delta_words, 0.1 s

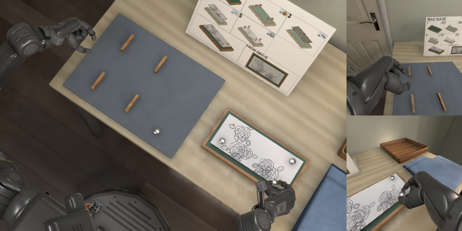R 336 1420 167, -1 82 58, 100 1 1, 7, tips 16 30 124, 15 61 126, 7 44 66, -10 41 59, -21 41 53. L -236 1305 578, 54 82 -19, -33 0 -94, 17, tips 15 -25 125, 15 -69 125, 6 -43 74, -10 -40 66, -21 -39 59. Base. Camera 1498, 1 97 26, 100 -1 0

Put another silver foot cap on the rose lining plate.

R right 7 down 4 near 7 cw 1 close 7t501506499i501494498m500500500r500500500l500500499 L right 0 tipaway 0t500500500i500500500m500500499r500501500l500500500 B500500500
